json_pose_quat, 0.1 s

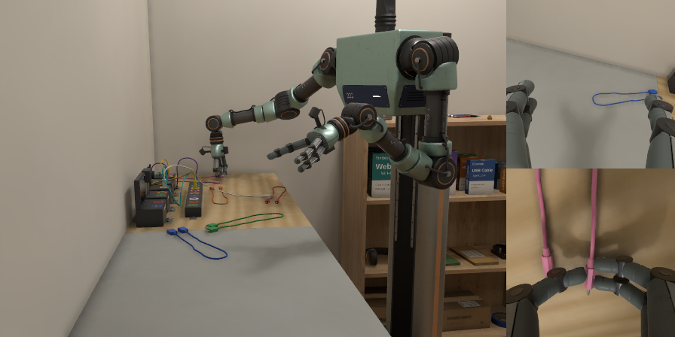R 360 -682 817, -6 6 -100, -61 -79 -1, 6, tips 0 -13 129, 12 11 130, -12 10 131. L 532 235 1035, 91 0 -41, 0 -100 0, 126, tips 0 75 145, 12 -74 147, -12 -74 147. Base. Camera 1121 1326 1228, -41 -90 -17, -91 42 -1
{"right": {"position": [0.360, -0.682, 0.817], "rotation": [0.019, -0.946, 0.322, 0.039], "gripper": 0.006, "thumb": [0.000, -0.013, 0.129], "index": [0.012, 0.011, 0.130], "middle": [-0.012, 0.010, 0.131]}, "left": {"position": [0.532, 0.235, 1.035], "rotation": [0.000, 0.841, 0.001, 0.541], "gripper": 0.126, "thumb": [0.000, 0.075, 0.145], "index": [0.012, -0.074, 0.147], "middle": [-0.012, -0.074, 0.147]}, "base": [0.000, 0.000, 0.000]}

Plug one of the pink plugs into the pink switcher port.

{"right": {"position": [0.360, -0.671, 0.838], "rotation": [0.064, -0.959, 0.274, 0.027], "gripper": 0.000, "thumb": [0.000, 0.002, 0.119], "index": [0.012, -0.001, 0.123], "middle": [-0.012, -0.003, 0.123]}, "left": {"rotation": [0.000, 0.841, 0.001, 0.542]}}
